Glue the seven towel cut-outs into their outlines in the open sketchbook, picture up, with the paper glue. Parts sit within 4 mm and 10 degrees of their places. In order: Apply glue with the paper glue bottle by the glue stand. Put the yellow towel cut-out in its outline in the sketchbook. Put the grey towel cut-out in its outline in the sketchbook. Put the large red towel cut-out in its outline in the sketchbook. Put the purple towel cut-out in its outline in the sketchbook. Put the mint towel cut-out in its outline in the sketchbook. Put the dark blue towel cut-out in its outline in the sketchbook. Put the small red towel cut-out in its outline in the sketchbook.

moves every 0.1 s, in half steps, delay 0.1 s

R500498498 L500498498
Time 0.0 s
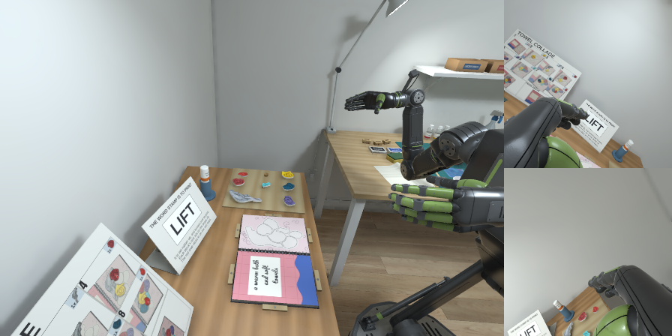C531 R607573484428525435432492573096t515488623i521606624m504606625r487607622l472604602e676635477 L581568348451528583587508548096t515512623i521394624m504394625r487393622l472396602e628616272

B503497499
B510490498
B519480496
B528471494
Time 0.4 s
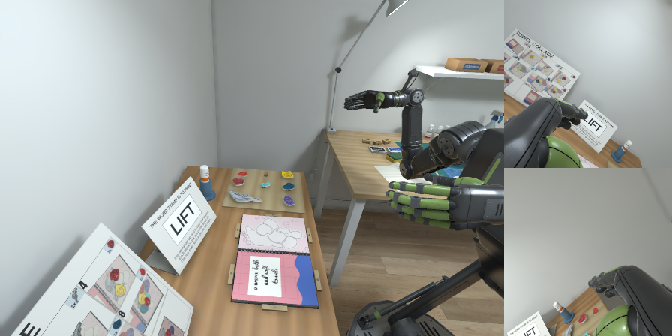C531 R606572486428525436432492573096t515488623i521606624m504606625r487607622l472604602e675635478 L579567350451528583587509548096t515512623i521394624m504394625r487393622l472396602e625616274

B535463492
L492502506 B540458491
B542457490
B541458490
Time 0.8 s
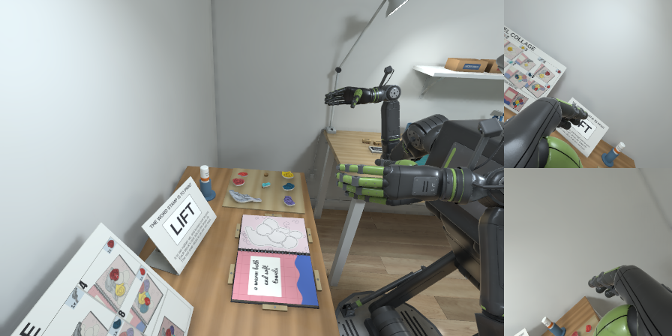C531 R586573505426525438434492575096t515488623i521606624m504606625r487607622l472604602e655635495 L556568370454528584589508546096t515512623i521394624m504394625r487393622l472396602e600616292

B538460491
B533465493
B526473494
B517482496
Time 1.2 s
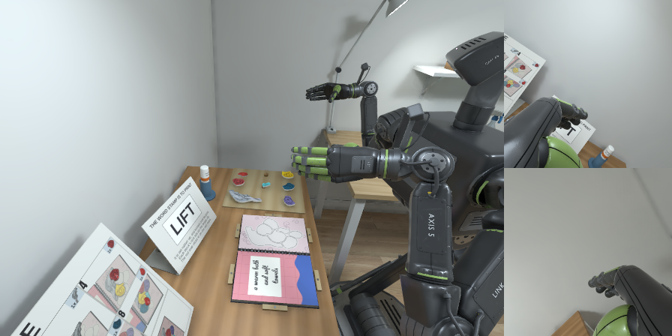C531 R573573518425525439436493576096t515488623i521606624m504606625r487607622l472604602e644635506 L539568385456528585590508544096t515512623i521394624m504394625r487393622l472396602e584616304

B508492498
hold
hold
hold
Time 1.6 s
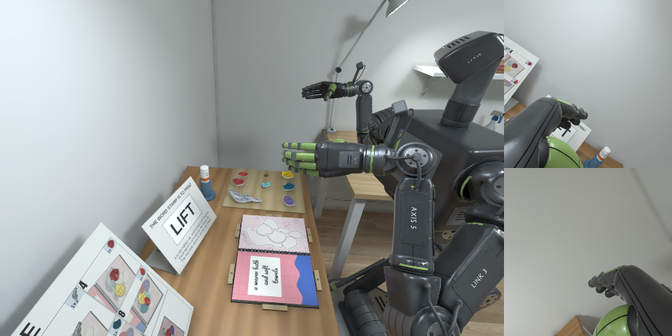C531 R571572520424525440436492577096t515488623i521606624m504606625r487607622l472604602e639635510 L537568387456528585590509543096t515512623i521394624m504394625r487393622l472396602e579616308

hold
hold
hold
hold
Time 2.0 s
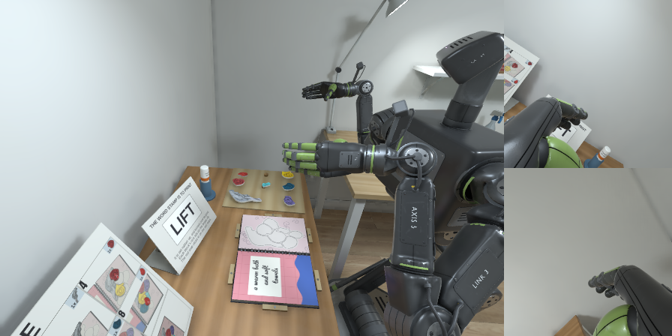C531 R571573521424525440436492577096t515488623i521606624m504606625r487607622l472604602e639635510 L536568388456528585590508543096t515512623i521394624m504394625r487393622l472396602e578616309

hold
hold
hold
hold
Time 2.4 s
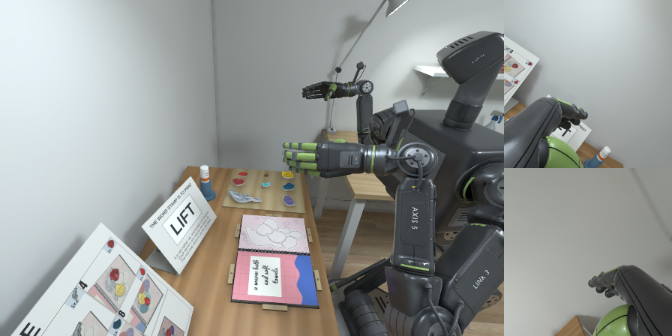C531 R571572521424525440436492577096t515488623i521606624m504606625r487607622l472604602e639635510 L537568387456528585590509543096t515512623i521394624m504394625r487393622l472396602e578616308

Ri501500500m501500500r500484501l500495502
Ri502500500r500456492l502471507
Rm502500500r502437465l506442492
Ri502500500r503451448l507441464
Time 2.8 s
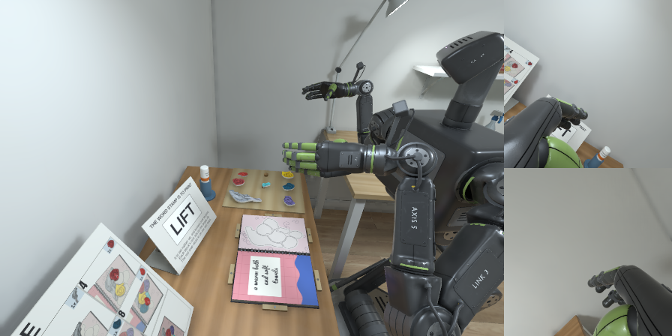C531 R571572521424525440436492577096t515488623i523605624m505606625r488563613l473574609e639635510 L536568387456528585590509543096t515512623i521394624m504394625r487393622l472396602e578616308

Rr502477456l505465455
Rl501491465
Rr500500495l500500488
Rr500500498l501500498
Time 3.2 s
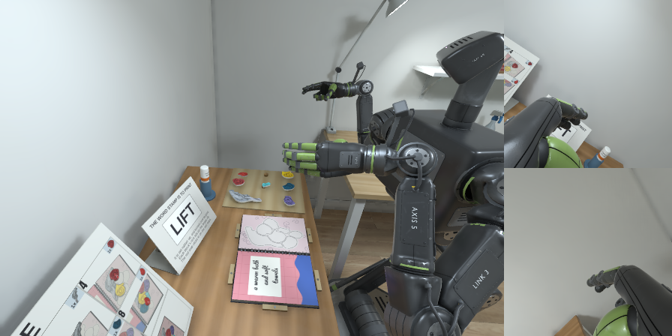C531 R571573521424525440436492577096t515488623i524605624m506606625r490540569l478539562e639635510 L536568387456528585590509543096t515512623i521394624m504394625r487393622l472396602e578616308

Rr500500498l501500498
R496500498500498500500
R490500496498496500500r500500498
R484502496498496502500l500500499e484504500
R480504494498494502500e478506500
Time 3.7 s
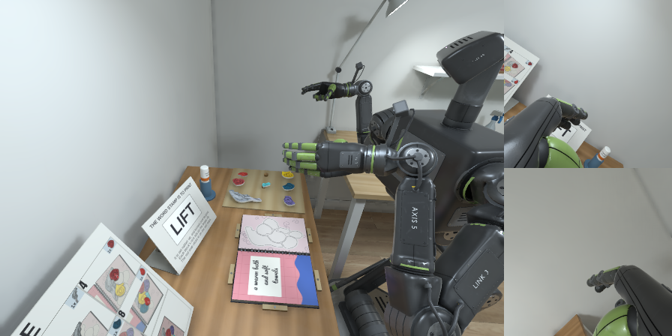C531 R570573521425524438435493576096t515488623i524605624m506606625r490540567l479539561e639635510 L536568387456528585590509543096t515512623i521394624m504394625r487393622l472396602e578616308

R474506494498492502500e476506500
R468506492496490502500e472504500
R462506488496488502500e468504500
R456506486496486502500e462504502
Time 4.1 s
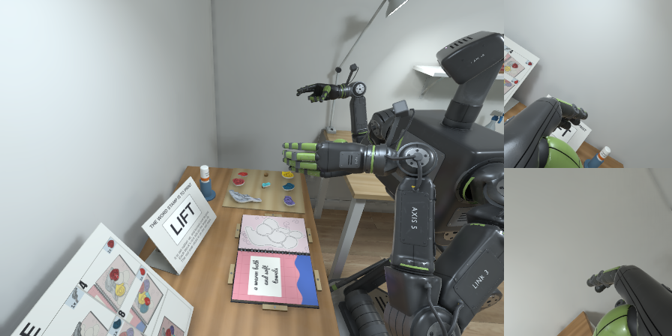C531 R563574519429521432430494571096t515488623i524605624m506606625r490540567l479539560e632637509 L536568387456528585590508543096t515512623i521394624m504394625r487393622l472396602e578616308

R452506483496484502500e458504502
R446506477498482502500e454504499
R442506471498482502500e450502499
R438506467500480500500e448500497
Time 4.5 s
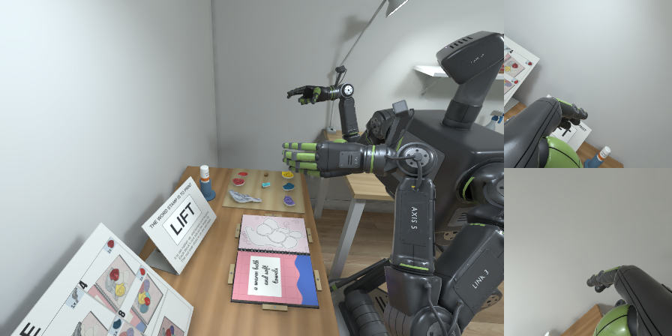C531 R552576515439519423421494561096t515488623i524605624m506606625r490540567l479539560e621637510 L536568387456528585590509543096t515512623i521394624m504394625r487393622l472396602e578616308

R434506463500480500500e444498497
R430506459502480500500e442498495
R427510453504480500500e442498491
R423516447506480498500e442496487
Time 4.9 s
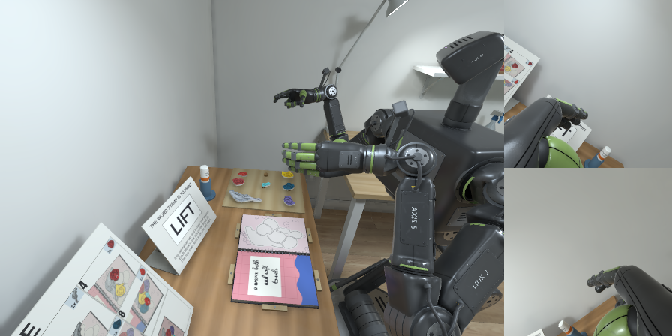C531 R538578507452519414412494548096t515488623i524605624m506606625r490540567l479539560e609637508 L536568387456528585590508543096t515512623i521394624m504394625r487393622l472396602e578616308

R419520441510480498500e440496485
R419520433512482498500e438494483
R419520423514480498500e438490481
R423520415518480498500e436486479
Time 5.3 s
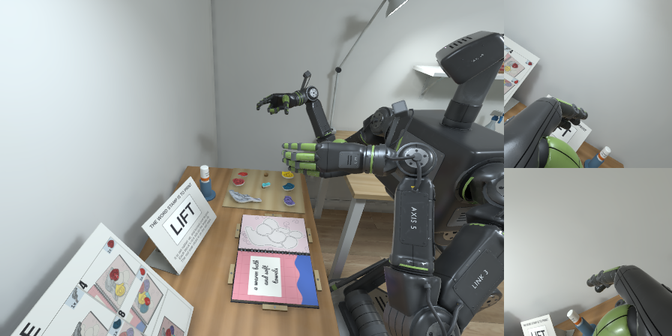C531 R520583493466526410406493533096t515488623i524605624m506606625r490540567l479539560e595635505 L536568387456528585590508543096t515512623i521394624m504394625r487393622l472396602e578616308

R425518409522480498500e436482477
R429518405526478498500e436478479
R435516401528478500500e438474479
R441516399530480502500e440472477
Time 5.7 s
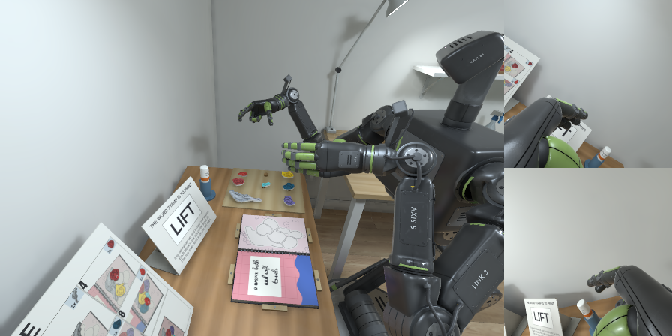C531 R504589474483542411402490514096t515488623i524605624m506606625r490540567l479539560e581630500 L536568387456528585590508543096t515512623i521394624m504394625r487393622l472396602e578616309

R447514399534480504500
R453516401538480504500
R459518406540480506500
R463520410542482508500e452460477
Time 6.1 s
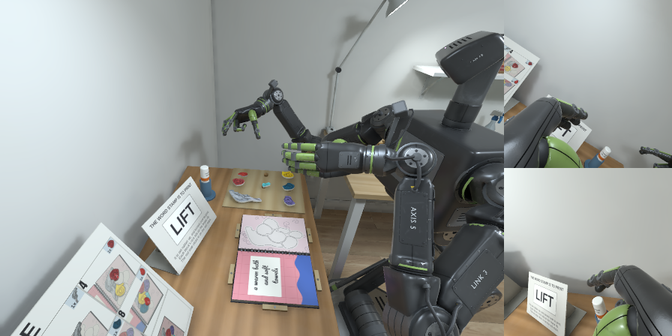C531 R493594453495564423401486495096t515488623i524605624m506606625r490540567l479539560e568622495 L536568387456528585590508543096t515512623i521394624m504394625r487393622l472396602e578616309

R467522416544484508500e454456479
R469520426544484510500e456454478
R473520436546484511500e460454478
R475518448546486513500e464454478
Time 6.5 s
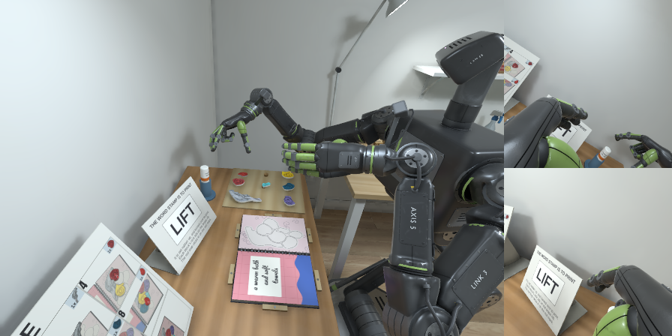C531 R486599438499583444403485479096t515488623i524605624m506606625r490540567l479539560e561614492 L536568387456528585590508543096t515512623i521394624m504394625r487393622l472396602e578616309

R476516458546488513500e468454480
R476514468546488515500e470452482
R476510478546490515500e474454482
R478506486544492512500e476454480
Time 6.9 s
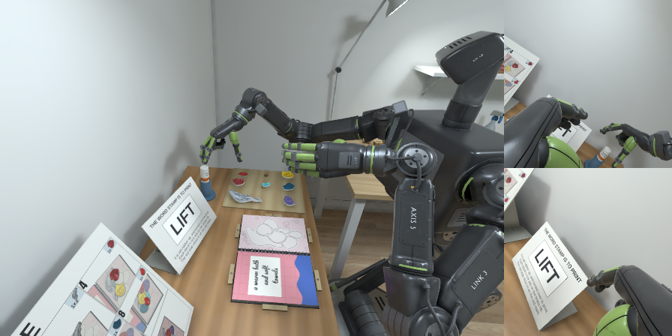C531 R479604429494598481408487462096t515488623i524605624m506606625r490540567l479539560e552601486 L536568387456528585590508543096t515512623i521394624m504394625r487393622l472396602e578616309

R478502492542492512500e480456482
R478500500540494512500e486460488
R480496506536494512500e488462490
R482492510534496512500e488464488
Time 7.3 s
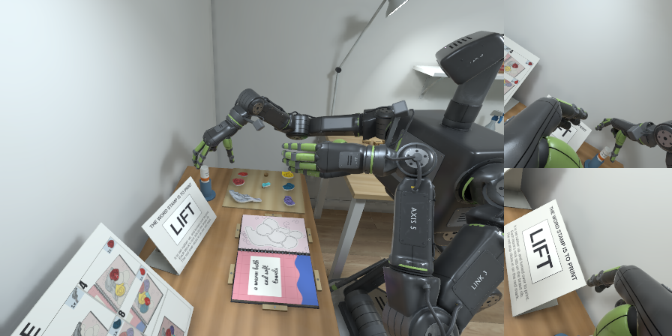C531 R473606429485598511412492454096t515488623i524605624m506606625r490540567l479539560e549592483 L536568387456528585590508543096t515512623i521394624m504394625r487393622l472396602e578616309

R482490512532498510500e492468490
R484490512528498508500e492468490
R486488512526498508500e494476490
R490488512522498508500e496480494
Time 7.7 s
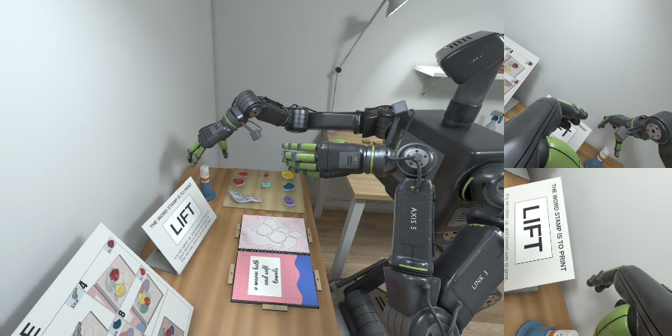C531 R469604432479593531413497451096t515488623i524605624m506606625r490540567l479539560e547586482 L536568387456528585590508543096t515512623i521394624m504394625r487393622l472396602e578616309

R492490512518498506500e496484494
R494488512514500504500e498484496
R496492506510500504500
R498494504
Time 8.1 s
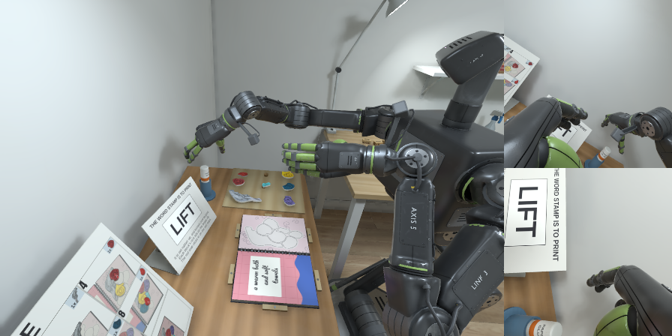C531 R466602435474586544414500450096t515488623i524605624m506606625r490540567l479539560e547583481 L536568387456528585590508543096t515512623i521394624m504394625r487393622l472396602e578616309

R502498502502500500500
hold
hold
hold
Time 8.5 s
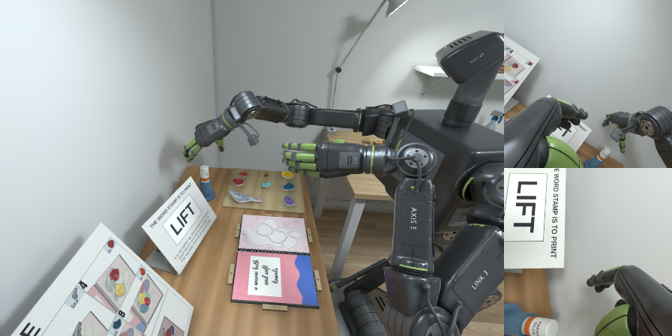C531 R466602436474585546414500450096t515488623i524605624m506606625r490540567l479539560e547582481 L536568387456528585590508543096t515512623i521394624m504394625r487393622l472396602e578616309

hold
hold
R504496500
hold
R504496500
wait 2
R504500500500496500500t500509501i500488501m500491500 L490506484496500498500
R506504502500490500500t500512501i500485501m500488500 L478514460488500494500
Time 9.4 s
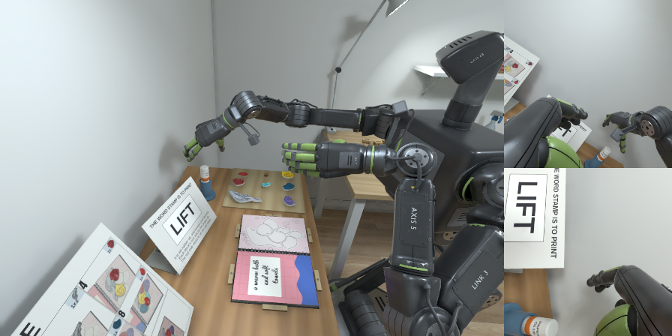C531 R466601436473585546414500449096t515488623i524605624m506606625r490540567l479539560e547582481 L536568387457528585590508543096t515512623i521394624m504394625r487393622l472396602e578616309

R508508504500482500500t500512501i500487500m500488500 L481526428480502488500
R510510506500476500500t500512500i500489500m500488500 L489536400474502484500
R514514510500466500500t500513500i500488500m500488500 L499542384470502484500
R516520512500458500500t500513500i500494500m500488500 L509544382468502482500
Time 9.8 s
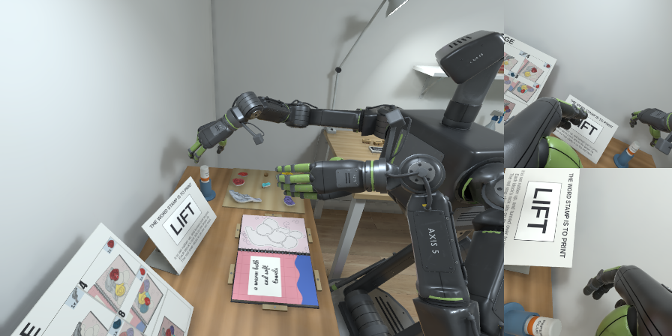C531 R468604437465585540425501434065t515506624i524585626m506588625r490540567l479539560e550585488 L532577365462549578591506541096t515512623i521394624m504394625r487393622l472396602e593613291

R514524514500460500500t500505500i500495500m500495500 L519544390468502482500
R508524514498466500500t500504500i500498500m500495500 L523546394466502482500
R504526512498472500500t500503500i500497500m500498500r500501499l500500499 L515546394466502482500
R500528512500478500500t501513499i499492500m500493499r500500497l500500498 L505546392466502482500
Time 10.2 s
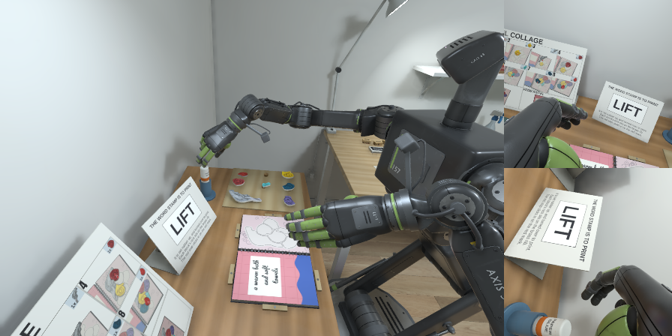C531 R469610439455585529446500416052t515513624i524580625m506581625r490540567l479539560e554589496 L536588341471572564592503538096t515512623i521394624m504394625r487393622l472396602e613606277

R496524510500488500500t500504500i500497500m500497500r500500499l500500499 L499546392468502484500
R496518508500494500500t500498500i500501500m501500500 L499542400470502486500
R498512506m500502500 L501532424476500488500
R498508504m500502500 L503520452484500492500
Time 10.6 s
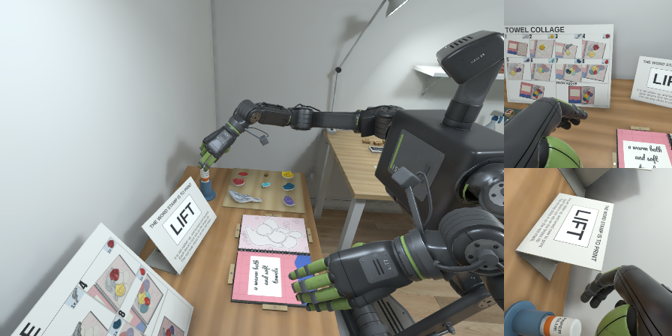C531 R468614440454585526451500413046t515517624i524577625m506578625r490540565l478539559e555591497 L536597321480585549593501537096t515512623i521394624m504394625r487393622l472396602e623600273

L502508478
L502500494496500500500
hold
hold
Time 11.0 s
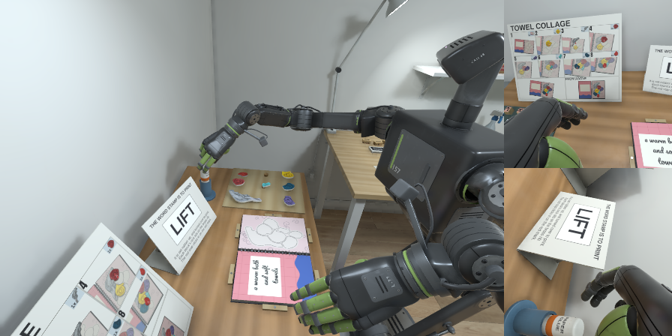C531 R468615440454585526451500413050t515514624i524579625m506579625r490540565l478539559e555592497 L536600316482588544593501537096t515512623i521394624m504394625r487393622l472396602e625598272

hold
hold
L504496504
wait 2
R502498502
